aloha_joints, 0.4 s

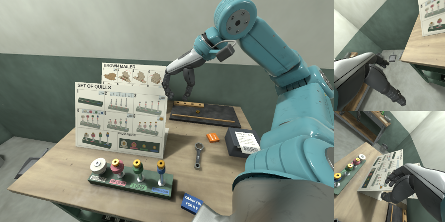R joints 125 90 -72 130 104 -87 22, 372 -334 1117, -1 -1 -100, 93 37 -1, 28, tips 14 25 124, 23 69 126, 6 69 125. L joints 63 41 -30 122 46 -109 45, 516 235 1001, 0 0 -100, -100 0 0, 96, tips 15 12 123, 21 -106 124, 4 -106 125. Torso joints 241. Base. Head -46 36. Camera 156 -63 1310, 56 -58 -59, -72 -70 0
[1.101, 0.709, -0.515, 2.136, 0.800, -1.901, 0.783, 1.00, 0.015, 0.012, 0.123, 0.021, -0.106, 0.124, 0.004, -0.106, 0.125, 2.174, 1.565, -1.263, 2.262, 1.818, -1.524, 0.387, 0.30, 0.014, 0.025, 0.124, 0.023, 0.069, 0.126, 0.006, 0.069, 0.125, 0.241, 0.000, 0.000, 0.000, -0.799, 0.635]

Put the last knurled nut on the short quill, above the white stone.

[1.109, 0.708, -0.514, 2.139, 0.804, -1.909, 0.784, 1.00, 0.015, 0.012, 0.123, 0.021, -0.106, 0.124, 0.004, -0.106, 0.125, 2.154, 1.728, -1.348, 1.993, 1.881, -1.522, -0.143, 0.30, 0.015, 0.025, 0.124, 0.023, 0.068, 0.126, 0.006, 0.069, 0.125, 0.239, 0.000, 0.000, 0.000, -0.796, 0.635]
